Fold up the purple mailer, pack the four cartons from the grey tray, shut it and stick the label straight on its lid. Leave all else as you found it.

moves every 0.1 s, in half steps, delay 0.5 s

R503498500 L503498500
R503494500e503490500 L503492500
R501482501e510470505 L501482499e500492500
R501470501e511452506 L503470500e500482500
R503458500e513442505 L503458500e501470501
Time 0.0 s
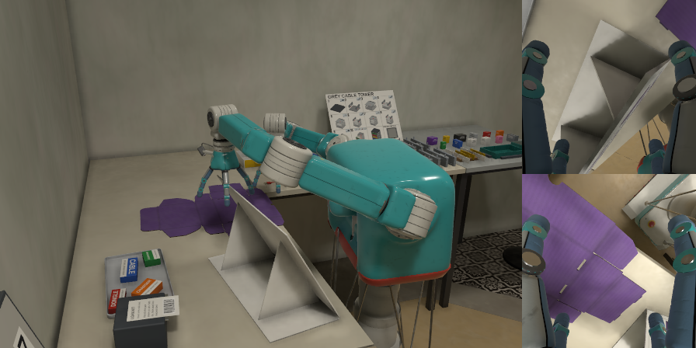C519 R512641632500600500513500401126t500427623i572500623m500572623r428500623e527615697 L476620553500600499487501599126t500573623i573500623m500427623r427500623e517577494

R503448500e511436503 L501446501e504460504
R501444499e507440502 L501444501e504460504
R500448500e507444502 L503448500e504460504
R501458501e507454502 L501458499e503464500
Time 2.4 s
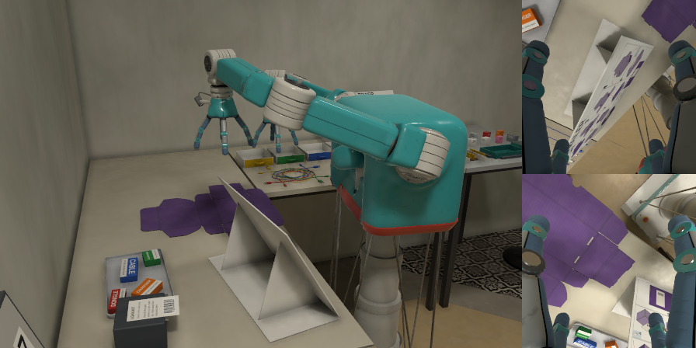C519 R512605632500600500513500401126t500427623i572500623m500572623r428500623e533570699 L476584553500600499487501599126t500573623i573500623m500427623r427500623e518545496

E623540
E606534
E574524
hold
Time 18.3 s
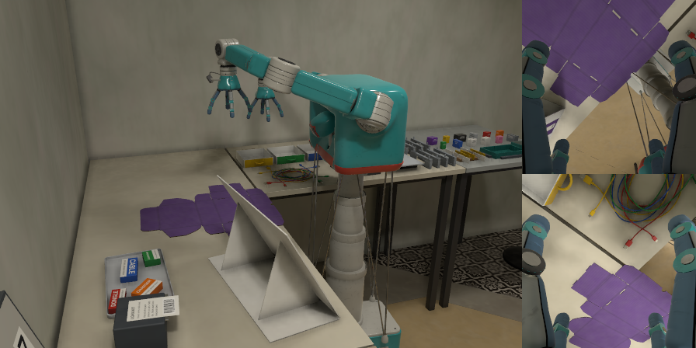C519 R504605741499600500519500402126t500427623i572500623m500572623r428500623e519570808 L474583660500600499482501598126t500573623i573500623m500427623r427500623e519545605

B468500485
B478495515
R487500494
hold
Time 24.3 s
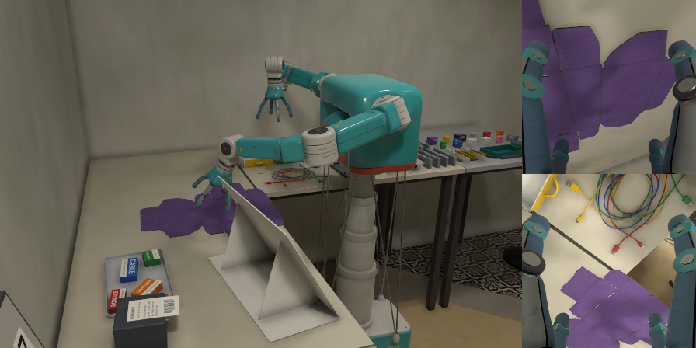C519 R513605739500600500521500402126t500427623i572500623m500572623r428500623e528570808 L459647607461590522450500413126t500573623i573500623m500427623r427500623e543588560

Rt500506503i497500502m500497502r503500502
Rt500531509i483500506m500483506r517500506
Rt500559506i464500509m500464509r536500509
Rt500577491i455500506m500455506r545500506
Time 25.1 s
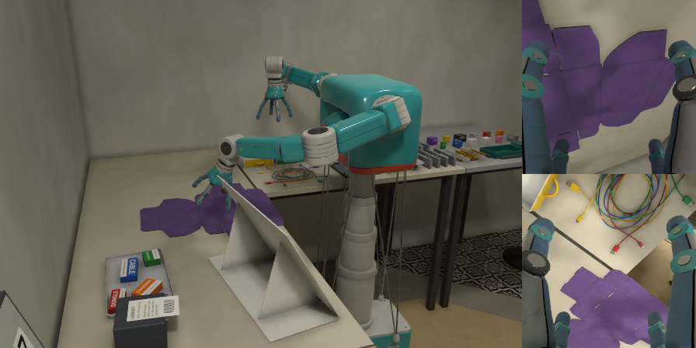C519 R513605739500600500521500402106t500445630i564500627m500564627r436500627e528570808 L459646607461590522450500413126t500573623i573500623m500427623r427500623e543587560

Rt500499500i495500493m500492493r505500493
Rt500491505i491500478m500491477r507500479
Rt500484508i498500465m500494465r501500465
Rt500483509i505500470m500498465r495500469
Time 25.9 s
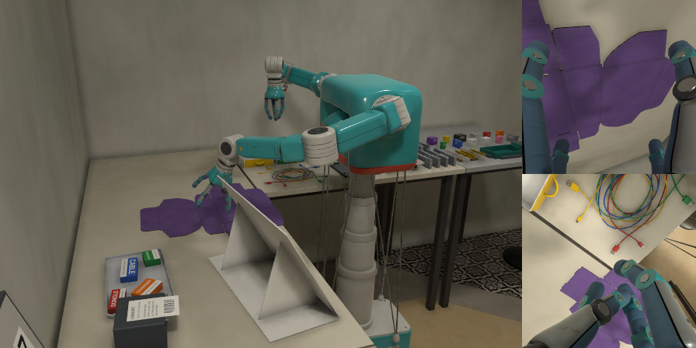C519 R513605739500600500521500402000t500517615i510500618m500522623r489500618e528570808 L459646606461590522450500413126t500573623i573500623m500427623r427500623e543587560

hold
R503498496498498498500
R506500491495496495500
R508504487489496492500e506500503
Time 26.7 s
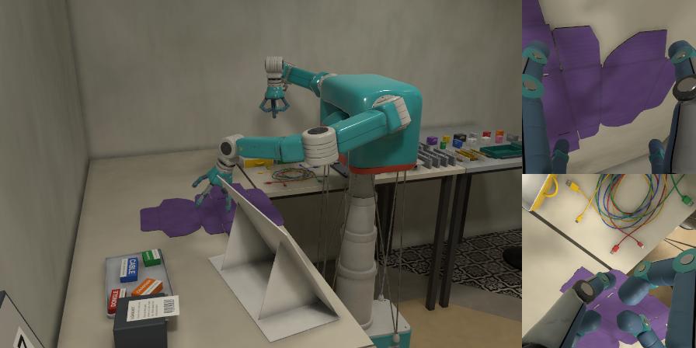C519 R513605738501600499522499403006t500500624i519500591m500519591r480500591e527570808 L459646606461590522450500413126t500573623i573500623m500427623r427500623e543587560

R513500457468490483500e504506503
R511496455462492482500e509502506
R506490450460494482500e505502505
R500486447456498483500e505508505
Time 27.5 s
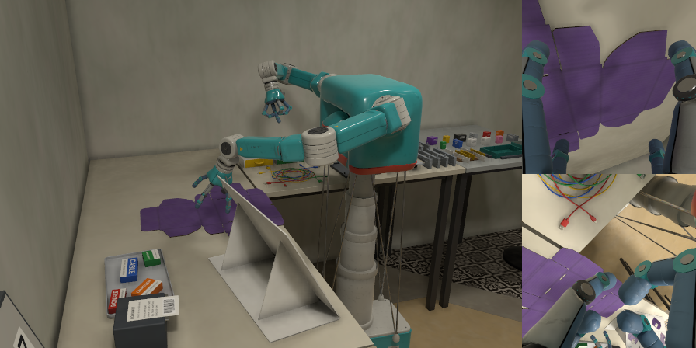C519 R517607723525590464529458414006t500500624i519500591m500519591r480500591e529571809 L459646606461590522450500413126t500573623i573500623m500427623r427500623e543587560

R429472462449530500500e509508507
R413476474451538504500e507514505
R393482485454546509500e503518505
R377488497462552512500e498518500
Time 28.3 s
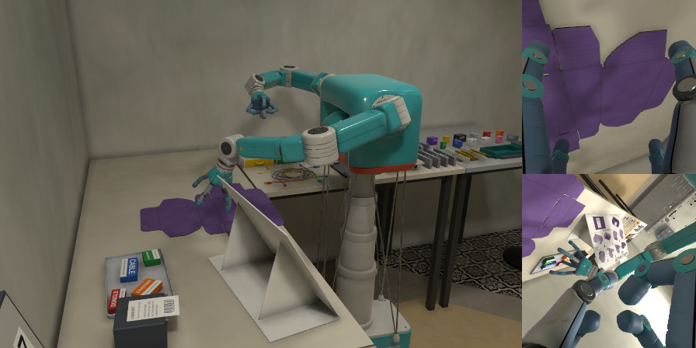C519 R496596702511537408510407464006t500500624i520500591m500519591r480500591e532576811 L459646606461590522450500413126t500573623i573500623m500427623r427500623e543587560

R364552478499556504500e439560438
R390564454508546499500e434560421
R417576436518536491500e435550411
R439582426525528486500e442546404
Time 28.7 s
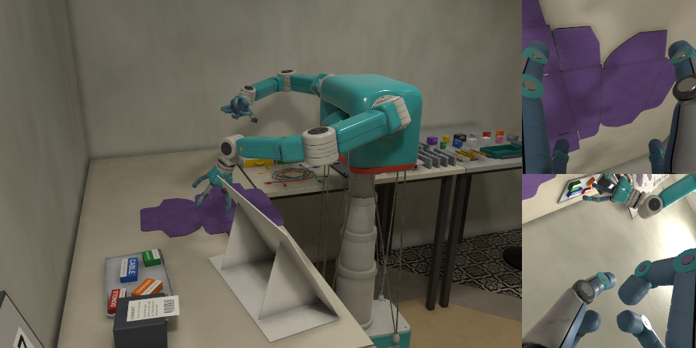C519 R463597704467513407508402483006t500500624i520500591m500519591r480500591e527583808 L459646606461590522451500413126t500573623i573500623m500427623r427500623e543588560

R460592419535520483500e448536397
R480598420548512481500e454524395
R496592437556504480500e463512403
R508580463560496481500e472500421
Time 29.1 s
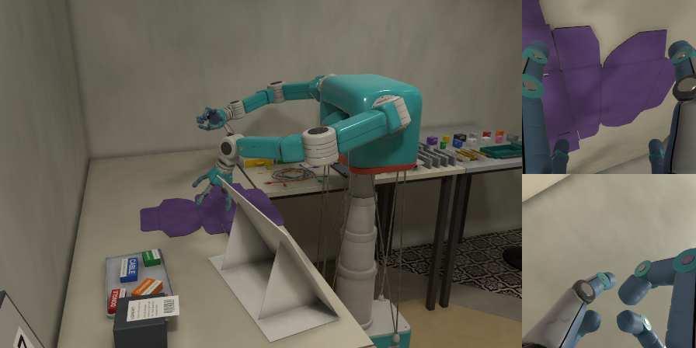C519 R434610698434514427502402479006t500500624i520500591m500519591r480500591e513595792 L459646606461590522451500413126t500573623i573500623m500427623r427500623e543587560

R512566486559488483500e479488440
R514554502557484483500e483486451
R514540512553480484500e486484459
R517530521547478483500e489480470
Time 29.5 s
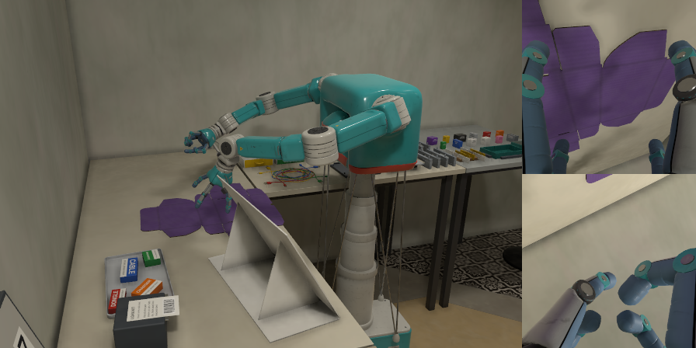C519 R426633682429543445485413452006t500500624i520500591m500519591r480500591e503601770 L459646606461590522450500413126t500573623i573500623m500427623r427500623e543587560

R518524527543476483500e492480476
R518516529539474482500
R516510529533474481500
R516504527529476480500
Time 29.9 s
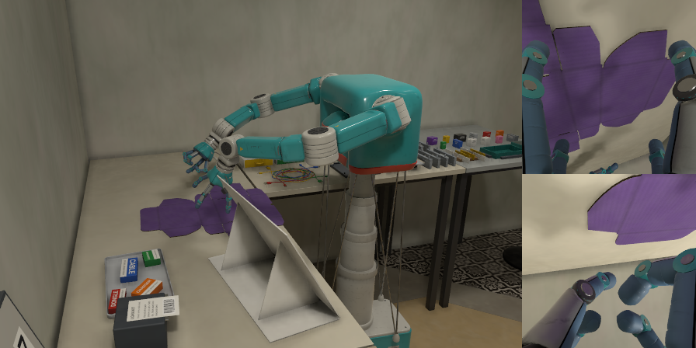C519 R428648680441572464482445419006t500500624i520500591m500519591r480500591e500598758 L459646606461590522451500413126t500573623i573500623m500427623r427500623e543587560

R518500525525476482500
R519498521519476483500
R517496521517480484500
R516494517514482486500e495480491
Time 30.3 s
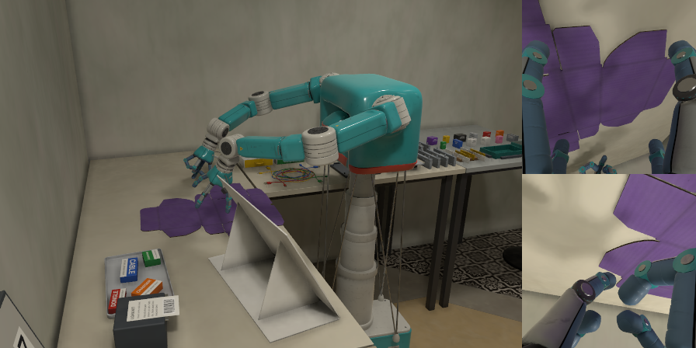C519 R431654685454586479492472404006t500500624i520500591m500519591r480500591e498595755 L459646606461590522451500413126t500573623i573500623m500427623r427500623e543587560

R514492512512482486500
R510492512508484487500
R511492510506488491500
R509494507505492493500
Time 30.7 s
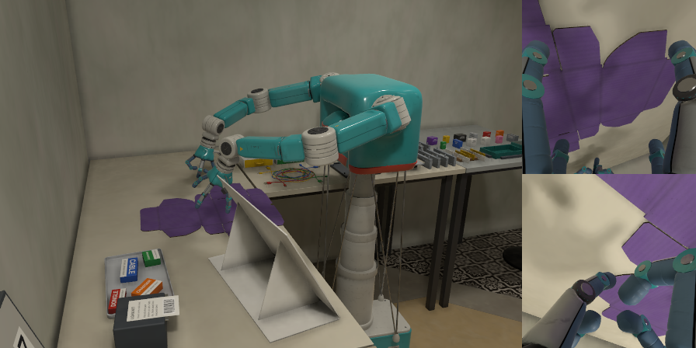C519 R436656691472595490510492401006t500500624i520500591m500519591r480500591e497591752 L459646606461590522450500413126t500573623i573500623m500427623r427500623e543587560

R505494505503494494500
hold
hold
hold
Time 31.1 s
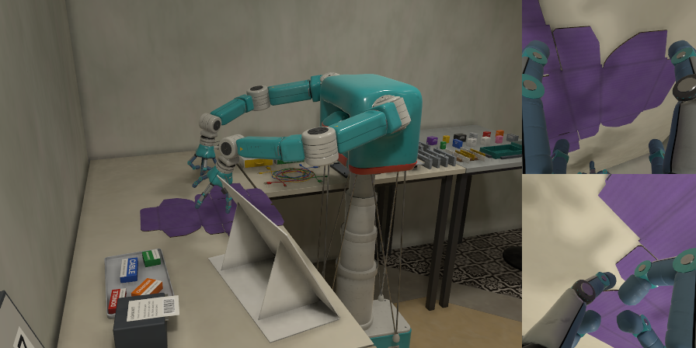C519 R439655694482598495522499403006t500500624i520500591m500519591r480500591e496589751 L459646606461590522450500413126t500573623i573500623m500427623r427500623e543587560

hold
R504496501
R504494501
hold
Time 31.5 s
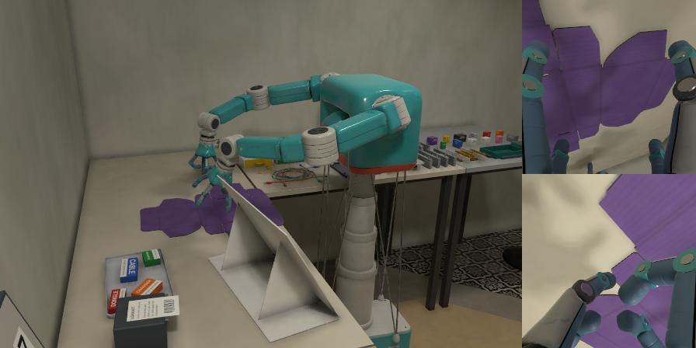C519 R439654695485599496526500403006t500500624i520500591m500519591r480500591e496588750 L459646606461590522450500413126t500573623i573500623m500427623r427500623e543587560

R502496500
hold
hold
R502502498 L502506498t500492500i491500500m500508500r509500500
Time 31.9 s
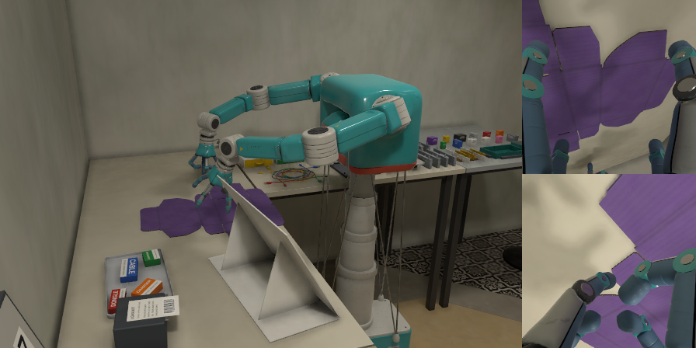C519 R440654695485599496526500403006t500500624i520500591m500519591r480500591e496588750 L459646606461590522451500413126t500573623i573500623m500427623r427500623e543587560

R500508498 L503514494t500488500i488500500m500512500r512500500
R501512496 L503516494t500489500i489500500m500511500r511500500
R501510496 L501514494t500491499i490500499m500510499r510500499
R501508496500498500500 L501516494t500494500i489500500m500511500r511500500
R501510496 L501516494t500495500i489500500m500511500r511500500
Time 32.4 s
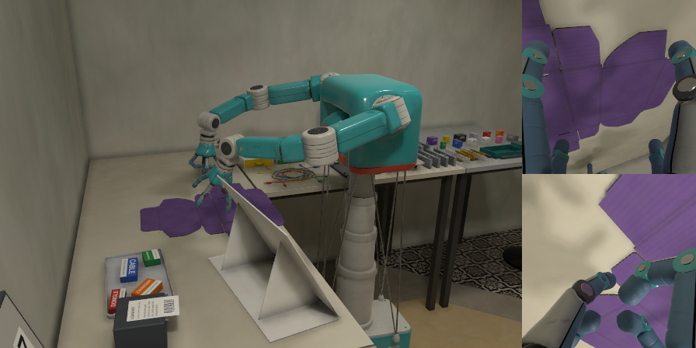C519 R440654695485599496526500403006t500500624i520500591m500519591r480500591e496588750 L459646606461590522450500413126t500572623i572500623m500428623r428500623e543588560

R501510496 L503516494t500495500i488500500m500512500r512500500
R498510498 L503516494t500494500i488500500m500512500r512500500
R499510496 L501516494t500492500i495500500m500510500r505500500
R501510496 L501516494t500491500i495500500m500505500r505500500
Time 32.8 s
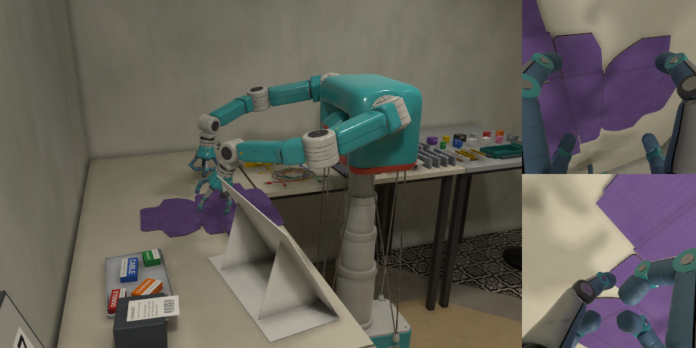C519 R439657694485599496526500403006t500500624i520500591m500519591r480500591e497590749 L459650605461590522450500413102t500558623i558500623m500442623r442500623e543590560

R501508496 L501516494t500491500i496500500m500503500r504500500
R501510496 L503514494t500499500i499500500r501500500
R501510496 L503514494t500493499i484500497m500515497r516500497
R500510498 L501516494t500497500i499500500m500501500r501500500
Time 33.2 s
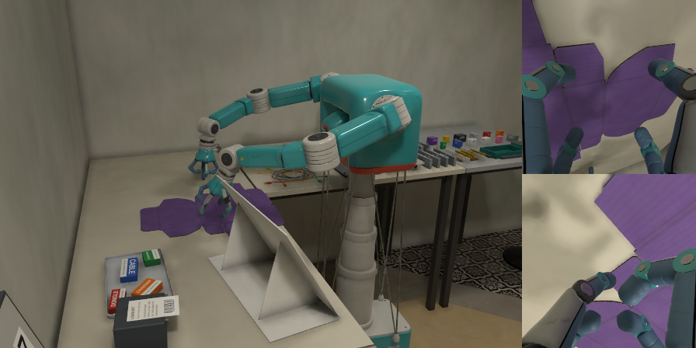C519 R439660694485599496526500404006t500500624i520500591m500519591r480500591e497592747 L460655604461590522450500413082t500552623i544500623m500456623r456500623e544592561

R502514498 L503518496t500491499i489500498m500509498r511500498
R502518500 L502518498t500499500i506500501m500494501r494500501
R502518502 L502518500
R504518503 L502520500
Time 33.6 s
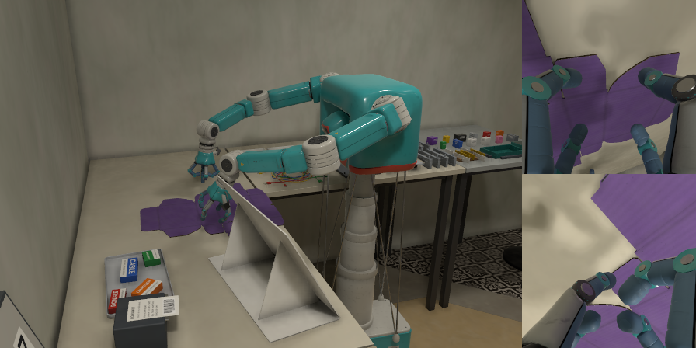C519 R439663693485599496526500404006t500500624i520500591m500519591r480500591e497593745 L460658603461590522450500413070t500543623i541500623m500460623r459500623e544594561

R504520501e501506492 L504522501
R502522500 L504522503m500498500
R502522500 L502522500
R504522501 L502520500
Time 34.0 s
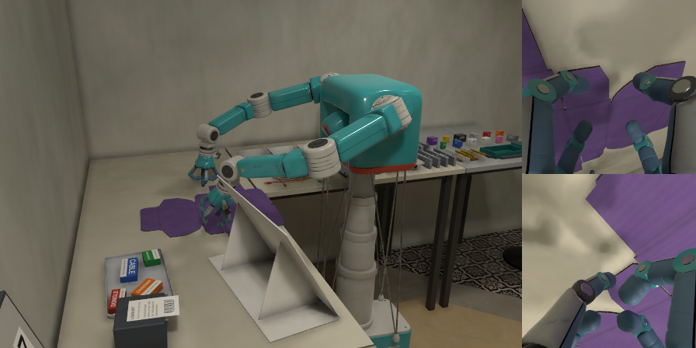C519 R439667692485599496526500404006t500500624i520500591m500519591r480500591e498596743 L460664602461590522450500413059t500538623i535500623m500465622r465500623e544597562

R504514499 L502510502
L502506502
Rt500497502 Li503500501
Rt500496502 Li504500501
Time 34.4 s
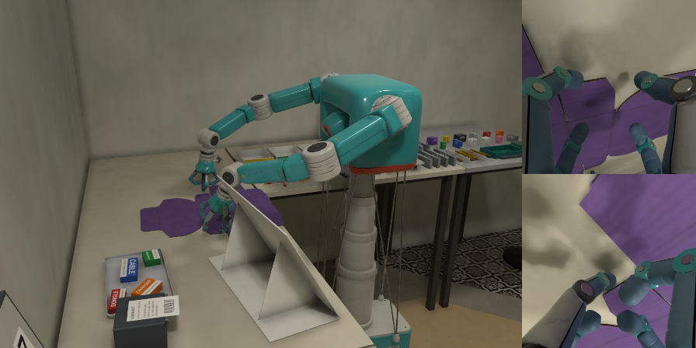C519 R439672692485599496526500404006t500500624i520500591m500519591r480500591e498597742 L460668602462590522450500413064t500539623i539500623m500461623r461500623e544600563

R509512495 L502504502
R522506491t500495503 L510500512i505500501
R536500490 L523496524500500498500i506500502
R545498499503498494500t500495503 L539496524499500496500i507500502
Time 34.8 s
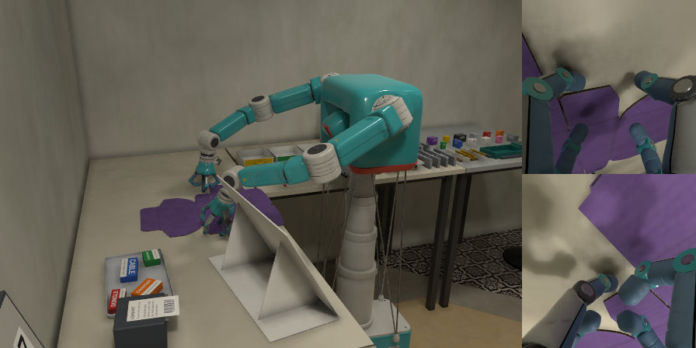C519 R439673693484599496526500403003t500502622i520500591m500519591r480500591e498598741 L460671602461590522450500413065t500539623i537500622m500460623r461500623e544601564

R551500510504498490500 L551498520497498495500
R552500514504498490500 L556502517497498495500i506500501
R550500514504498490500 L556502517497498493500e513490482
R550502514504498488500 L556502517497498491500
R550502514502498488500t500498501 L554502517497498493500i506500500
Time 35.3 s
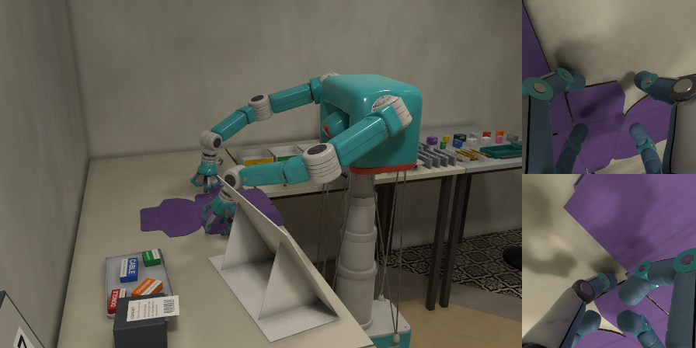C519 R442673691485599496526500404005t500501623i520500591m500519591r480500591e498598744 L462671604462590522450500413065t500539623i537500623m500460623r461500623e545601563

R550500514502498488500t500498501 L556504517497496493500
R546500515504498490500 L552504514497496493500
R531500509503498492500t500499501 L533502509
hold
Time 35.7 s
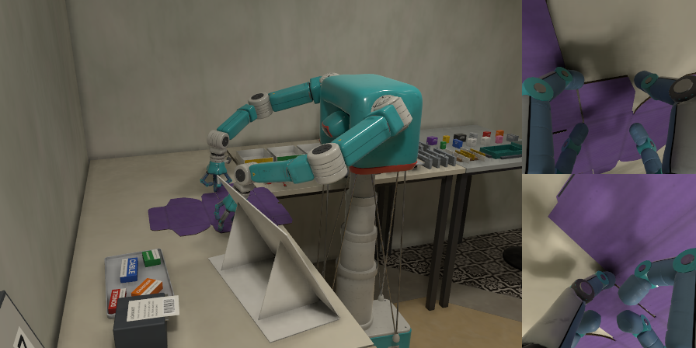C519 R453672694492600498528501404007t500499624i520500591m500519591r480500591e498597752 L475670609466592519452500413065t500539623i539500624m500460623r461500623e549598557

R504500501
Rt500499500 Li506500501
R506494501500502500500t500499500 L499494504500500498500
R516464502496508501500e497476522 L489468520495500491500
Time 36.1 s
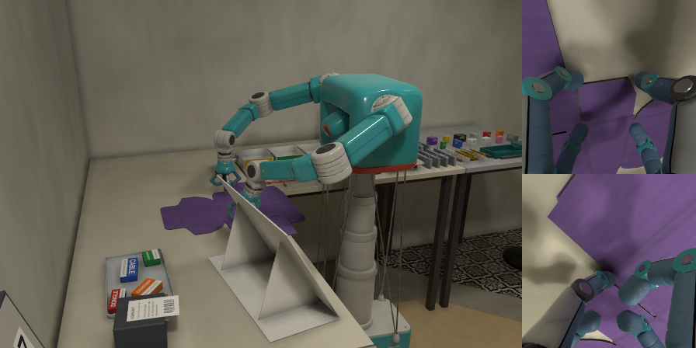C519 R463673696499600500530500405007t500499624i520500591m500519591r480500591e499597757 L485671612469594516453500411065t500539623i539500623m500460623r461500623e551598555

R530432503492518501500 L475442543491500482500
R564442502488532502500t500501499 L466454576486500472500i498500499
R597472501484542501500t500502499 L464490598482500463500i496500499
R611488499480546501500 L467526596483500469500
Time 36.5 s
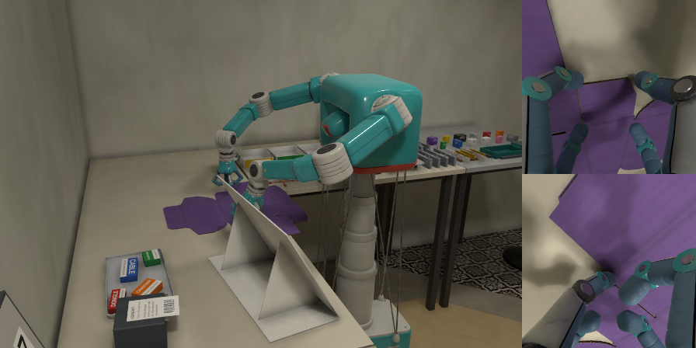C519 R464672697500600500530500405007t500499624i520500591m500519591r480500591e499597757 L486671612470594516454500411065t500539623i539500623m500460623r461500623e551598555

R612488497480548501500 L471546578489500480500i497500500
R614488496480548501500 L485542542494500489500
R612488493481550503500 L498528512
R607496487483552505500 L502522500
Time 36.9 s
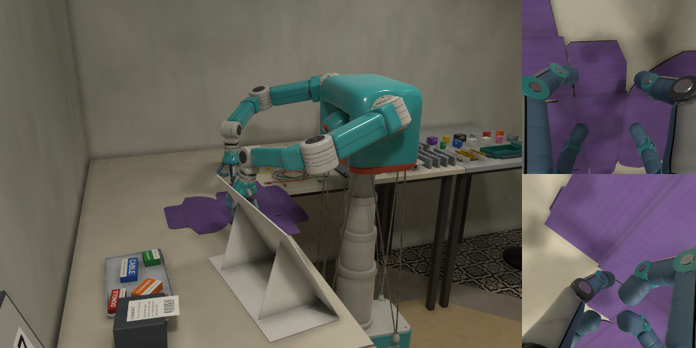C519 R474662697498600493512493401007t500499623i520500591m500519591r480500591e501592769 L480664624486599508454500411065t500539623i543500623m500460623r460500623e535594575

R599504477485556508500 L500520498
R590510472485556508500 L502516498
R580514466486556510500
R575524459486556512500
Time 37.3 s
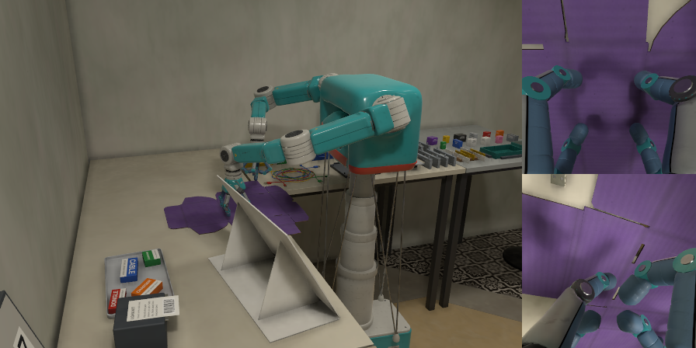C519 R498660696493597479477478405005t500500623i520500591m500519591r480500591e506596780 L475672637501600500454500411065t500539623i540500623m500460623r460500623e530599594

R573536459484552514500e545606420 Lt500501501r498500501
R553562462485534516500e549584445 Li499500501
R524580463485514520500e545558473 Lm500500501
R481558469479502529500
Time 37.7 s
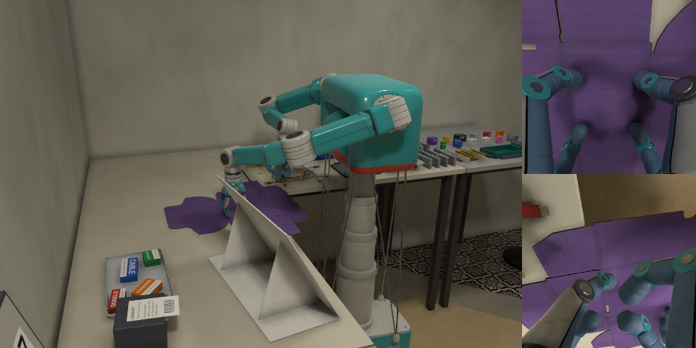C519 R520662691478594474443466426005t500500623i520500591m500519591r480500591e510614772 L475674637500600500454500411066t500539623i540500623m500460623r461500623e530600595

R451518474477500533500 Li499500501
R460482486485500520500 Lr497500501
R483456493497498504500 Lt500502500
R486428496505498495500e470472485
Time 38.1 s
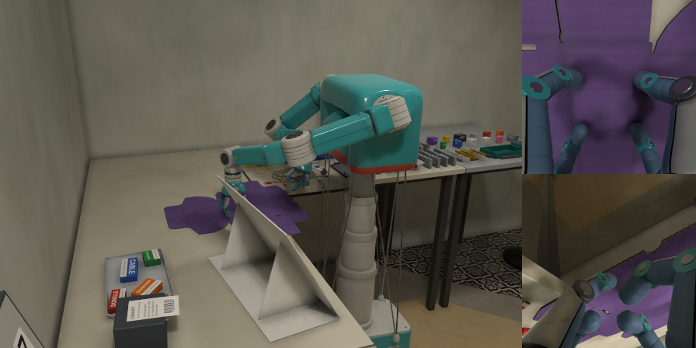C519 R533673682460588474427452451005t500500623i520500591m500519591r480500591e520633760 L475673637500600499454500411065t500539623i540500623m500460623r461500623e530600595

R483410495507500491500e459464475
R475402492508500489500e458458471
R465398488510500487500e458452469 L502516498r496500501
R454402485510500487500e458446471
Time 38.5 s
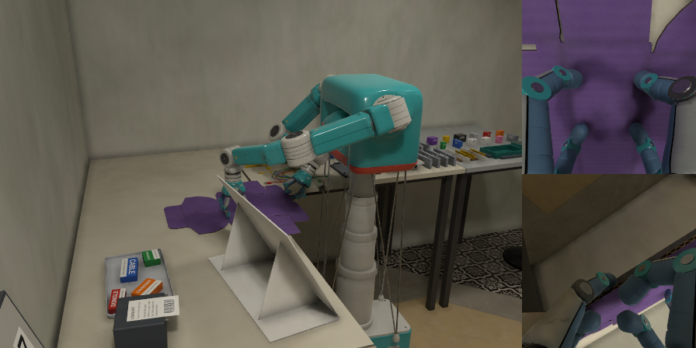C519 R526675677445575464437434459006t500500623i520500591m500519591r480500591e520632761 L475673637500600499454500411065t500539623i540500623m500460623r461500623e530600595

R444410481508500487500t500503499e451426474 Li498500501
R434418480510500487500e442396481
R427422476510502487500t500504498e450390486
R423434476508502487500e469416491
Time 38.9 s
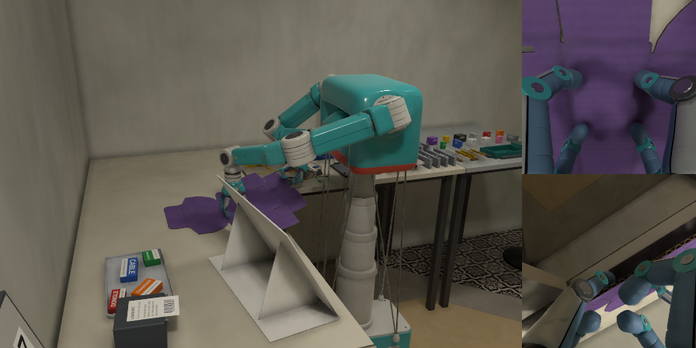C519 R522656676451581467433441455008t500498624i520500591m500519591r480500591e511623755 L475673637501600500454500411066t500540623i540500623m500460623r461500623e530600595

R421446475508500487500t500504497e484446487 Lr495500501
R417456475508500489500t500505497e488460484
R423466474505500493500 Lt500500501
R454480485503500496500 Lt500499500
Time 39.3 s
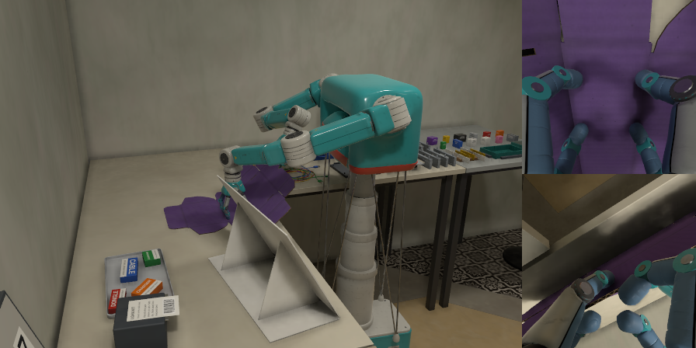C519 R509637672460588474428452451007t500498624i520500591m500519591r480500591e500603751 L475673637501600500454500411067t500540623i540500623m500460623r461500623e530600595

R490494496 Li498500501
R537512512497500504500 Lr495500502
R571528523494500509500
R584542530492500511500
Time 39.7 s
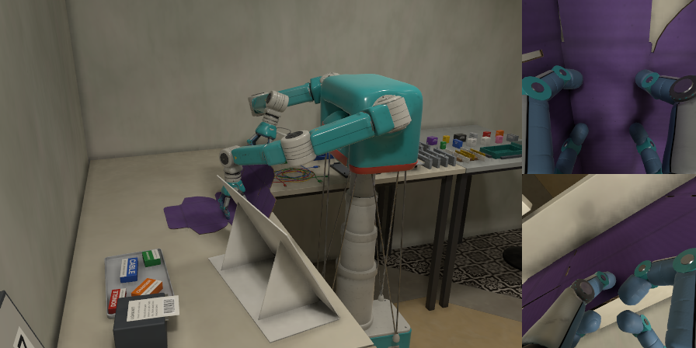C519 R494627667467592478424461449006t500500623i520500591m500519591r480500591e497595748 L475673637501600500454500411067t500540623i540500623m500460623r461500623e530600595

R584554530490500513500 Lr494500501
R577566526490500513500
R569576523492500513500t500499501 Li499500501
R560584518492500511500t500498501
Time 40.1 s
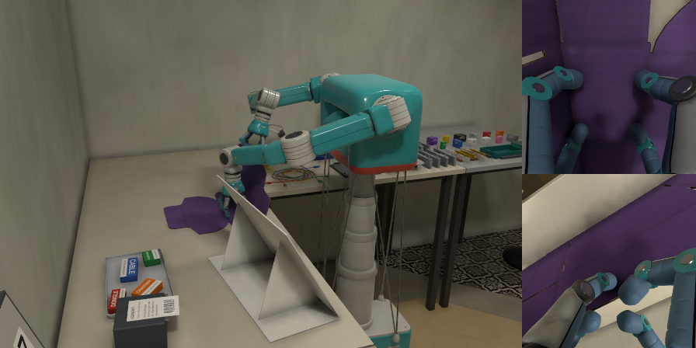C519 R494626667467592478424461449004t500502622i520500591m500519591r480500591e498596749 L475673637501600500454500411066t500540623i540500623m500460623r461500623e530600595

R550592514490500511500t500497501r500500502e532564515
R539596510490498511500t500498501e535558520 Li500500501
R533596511493498509500
R525588510493498509500e544558527 Li500500501
